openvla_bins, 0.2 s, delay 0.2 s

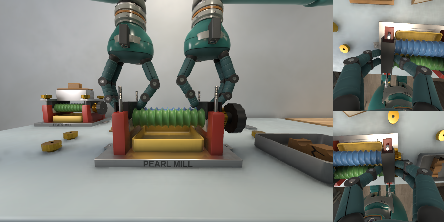R 83 -23 237, 1 100 9, 100 -1 0, 28, tips 0 -23 144, 12 21 145, -12 22 146. L -76 -16 238, -3 99 10, 100 3 0, 27, tips 0 20 144, 12 -24 146, -12 -24 146. Base. Head 1 6. Camera 105, 0 -99 -10

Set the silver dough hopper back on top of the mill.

131 105 131 128 139 129 77 128 128 128 128 127 129 128 128 128 119 111 129 128 119 127 69 128 130 129 128 127 128 128 128 128 128 128 128 128 128
